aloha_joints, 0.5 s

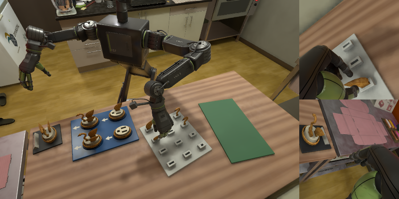R joints 78 57 -52 114 -117 96 -129, 493 -268 197, 1 0 -100, 100 -8 1, 96, tips 15 -12 123, 21 106 124, 4 106 125, -13 107 122, -28 104 102. L joints 115 57 -121 96 72 -76 89, 533 374 88, -8 -10 -99, -68 -73 13, 9, tips 15 -30 124, 15 -64 126, 6 -44 74, -10 -40 66, -21 -39 60. Torso joints 371. Base. Camera 912 444 728, -65 -19 -73, -30 95 2
[2.005, 0.989, -2.117, 1.678, 1.255, -1.318, 1.551, 0.09, 0.015, -0.030, 0.124, 0.015, -0.064, 0.126, 0.006, -0.044, 0.074, -0.010, -0.040, 0.066, -0.021, -0.039, 0.060, 1.361, 0.999, -0.907, 1.996, -2.041, 1.681, -2.250, 1.00, 0.015, -0.012, 0.123, 0.021, 0.106, 0.124, 0.004, 0.106, 0.125, -0.013, 0.107, 0.122, -0.028, 0.104, 0.102, 0.371, 0.000, 0.000, 0.000]

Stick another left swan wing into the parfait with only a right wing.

[1.939, 0.990, -2.125, 1.680, 1.207, -1.266, 1.582, 0.10, 0.015, -0.030, 0.124, 0.015, -0.064, 0.126, 0.006, -0.044, 0.073, -0.010, -0.040, 0.065, -0.021, -0.039, 0.060, 1.361, 0.999, -0.907, 1.995, -2.041, 1.680, -2.250, 1.00, 0.015, -0.012, 0.123, 0.021, 0.106, 0.124, 0.004, 0.106, 0.125, -0.013, 0.107, 0.122, -0.028, 0.104, 0.102, 0.371, 0.000, 0.000, 0.000]
